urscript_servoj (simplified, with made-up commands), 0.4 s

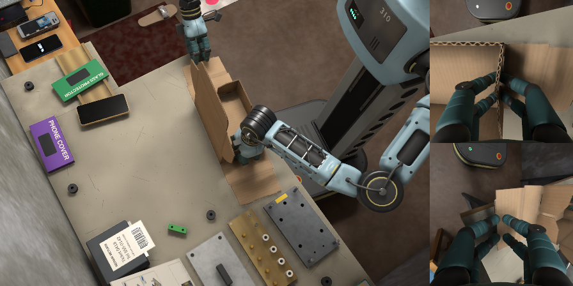R joints 87 60 -116 91 125 -51 -80, 468 -227 24, -2 53 -84, -2 84 54, 3, tips 19 -10 131, 19 9 131, -19 10 131, -19 -10 131. L joints 59 37 -75 99 67 -86 -31, 460 116 24, 2 -7 -100, -1 100 -7, 0, tips 17 2 129, 19 -10 130, -19 -8 130, -19 4 128. Torso joints 704. Base. Camera 745 471 1114, -18 -35 -92, -93 35 5
right: servoj([1.5260, 1.0461, -2.0175, 1.5860, 2.1750, -0.8891, -1.3997])
right: rq_move(249)
right: set_thumb([0.019, -0.010, 0.131])
right: set_index([0.019, 0.009, 0.131])
right: set_middle([-0.019, 0.010, 0.131])
right: set_ring([-0.019, -0.010, 0.131])
left: servoj([1.0313, 0.6447, -1.3011, 1.7203, 1.1675, -1.4924, -0.5407])
left: rq_move(255)
left: set_thumb([0.017, 0.002, 0.129])
left: set_index([0.019, -0.010, 0.130])
left: set_middle([-0.019, -0.008, 0.130])
left: set_ring([-0.019, 0.004, 0.128])
set_torso([0.704])
set_base([0.000, 0.000, 0.0000])

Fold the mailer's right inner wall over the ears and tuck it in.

right: servoj([1.5460, 1.0225, -2.0273, 1.6074, 2.1620, -0.8727, -1.3512])
right: set_thumb([0.019, -0.009, 0.131])
right: set_index([0.019, 0.010, 0.132])
left: servoj([1.0239, 0.6393, -1.3090, 1.6968, 1.1657, -1.4853, -0.5548])
left: set_thumb([0.019, -0.023, 0.112])
left: set_index([0.019, 0.030, 0.099])
left: set_middle([-0.019, 0.030, 0.100])
left: set_ring([-0.019, -0.031, 0.099])
set_torso([0.701])
set_base([0.000, 0.000, -0.0002])
